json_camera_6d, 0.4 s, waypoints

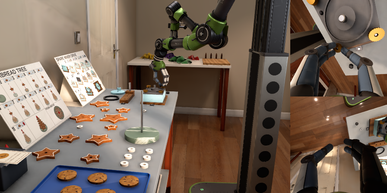R 193 -352 1949, -3 96 29, -34 26 -91, 27, tips 0 -23 145, 12 21 146, -12 21 146. L 103 -76 1762, 21 98 4, -71 13 69, 12, tips 0 14 145, 12 -15 147, -12 -15 147. Base. Camera 1302, 1 -97 -25
{"right": {"position": [0.193, -0.352, 1.949], "rotation": [0.941, 0.127, -0.312, -0.335, 0.258, -0.906], "gripper": 0.027, "thumb": [0.000, -0.023, 0.145], "index": [0.012, 0.021, 0.146], "middle": [-0.012, 0.021, 0.146]}, "left": {"position": [0.103, -0.076, 1.762], "rotation": [-0.672, 0.177, -0.719, -0.709, 0.127, 0.694], "gripper": 0.012, "thumb": [0.000, 0.014, 0.145], "index": [0.012, -0.015, 0.147], "middle": [-0.012, -0.015, 0.147]}, "base": [0.000, 0.000, 0.000]}

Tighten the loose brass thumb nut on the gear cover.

{"right": {"position": [0.193, -0.352, 1.949], "rotation": [0.941, 0.127, -0.312, -0.335, 0.258, -0.906], "gripper": 0.027, "thumb": [0.000, -0.023, 0.145], "index": [0.012, 0.021, 0.146], "middle": [-0.012, 0.021, 0.146]}, "left": {"position": [0.103, -0.075, 1.762], "rotation": [-0.652, 0.182, -0.736, -0.726, 0.131, 0.675], "gripper": 0.022, "thumb": [0.000, 0.019, 0.145], "index": [0.012, -0.019, 0.147], "middle": [-0.012, -0.019, 0.147]}, "base": [0.000, 0.000, 0.000]}
